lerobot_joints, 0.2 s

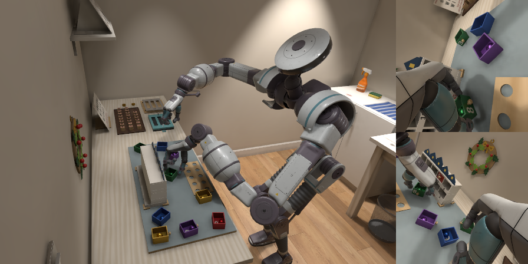R joints 95 81 -67 122 76 -46 13, 659 -330 152, 12 7 -99, 85 50 14, 18, tips 24 32 133, 25 85 135, 9 55 92. L joints 74 19 -53 113 16 -91 10, 713 -49 47, 28 32 -91, -74 67 0, 36, tips 22 -19 153, 22 -97 155, 8 -54 93. Torso joints 386. Base. Camera 972 1013 909, -29 -81 -51, -95 31 5
{"right_j1.pos": 95.4, "right_j2.pos": 81.2, "right_j3.pos": -66.6, "right_j4.pos": 122.1, "right_j5.pos": 76.5, "right_j6.pos": -46.0, "right_j7.pos": 13.3, "right_grip.pos": 15, "right_thumb_x.pos": 23.9, "right_thumb_y.pos": 31.6, "right_thumb_z.pos": 133.5, "right_index_x.pos": 25.3, "right_index_y.pos": 84.9, "right_index_z.pos": 135.4, "right_middle_x.pos": 8.7, "right_middle_y.pos": 54.7, "right_middle_z.pos": 92.4, "left_j1.pos": 74.2, "left_j2.pos": 18.6, "left_j3.pos": -53.4, "left_j4.pos": 113.4, "left_j5.pos": 16.3, "left_j6.pos": -91.1, "left_j7.pos": 9.6, "left_grip.pos": 30, "left_thumb_x.pos": 21.7, "left_thumb_y.pos": -19.2, "left_thumb_z.pos": 153.0, "left_index_x.pos": 21.5, "left_index_y.pos": -96.6, "left_index_z.pos": 154.5, "left_middle_x.pos": 8.3, "left_middle_y.pos": -54.0, "left_middle_z.pos": 92.7, "t1.pos": 386.1, "forward.pos": 0.0, "left.pos": 0.0, "turn_left.pos": 0.0}

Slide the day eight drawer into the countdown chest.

{"right_j1.pos": 95.4, "right_j2.pos": 81.2, "right_j3.pos": -66.6, "right_j4.pos": 122.1, "right_j5.pos": 76.4, "right_j6.pos": -46.0, "right_j7.pos": 13.3, "right_grip.pos": 15, "right_thumb_x.pos": 23.9, "right_thumb_y.pos": 31.8, "right_thumb_z.pos": 133.4, "right_index_x.pos": 25.9, "right_index_y.pos": 84.6, "right_index_z.pos": 134.7, "right_middle_x.pos": 8.7, "right_middle_y.pos": 54.7, "right_middle_z.pos": 92.5, "left_j1.pos": 73.7, "left_j2.pos": 18.7, "left_j3.pos": -53.7, "left_j4.pos": 113.3, "left_j5.pos": 15.6, "left_j6.pos": -90.6, "left_j7.pos": 9.9, "left_grip.pos": 24, "left_thumb_x.pos": 21.7, "left_thumb_y.pos": -24.2, "left_thumb_z.pos": 153.0, "left_index_x.pos": 21.5, "left_index_y.pos": -91.8, "left_index_z.pos": 154.5, "left_middle_x.pos": 8.0, "left_middle_y.pos": -54.6, "left_middle_z.pos": 92.1, "t1.pos": 386.1, "forward.pos": 0.0, "left.pos": 0.1, "turn_left.pos": 0.0}
